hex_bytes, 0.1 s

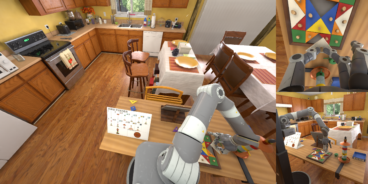R 676 887 181, 0 100 6, 8 -6 99, 7, tips 0 -17 175, 30 99 175, 0 13 178, -30 94 176. Base. Camera 1003, 0 75 66, 100 0 0

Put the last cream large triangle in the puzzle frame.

8037C1887804802817FFF800800800800800800800800800800800800800800800
